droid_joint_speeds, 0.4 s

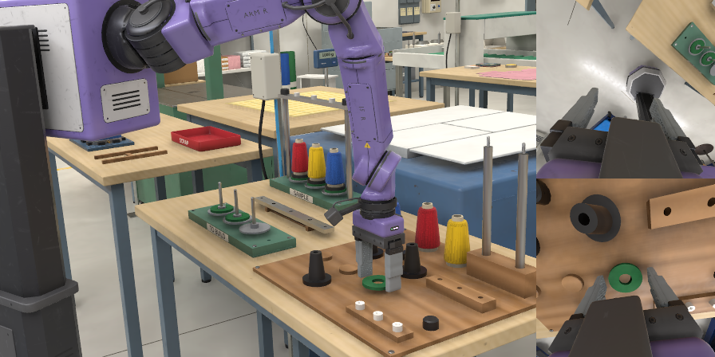R joints 131 63 -18 103 -69 -23 42, 301 -516 23, 0 0 -100, -42 -91 0, 74. L joints 170 87 25 131 -34 -124 86, 361 329 364, 0 0 -100, 0 -100 0, 94. Torso joints 838. Base. Camera -784 -1088 534, 77 58 -25, 59 -81 -6

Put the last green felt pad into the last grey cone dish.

[0.00, 0.01, 0.01, -0.01, 0.01, -0.01, -0.01, 0.41, 0.00, -0.01, 0.00, 0.00, 0.00, 0.02, -0.01, 0.00, 0.000, 0.000, 0.000, 0.000]
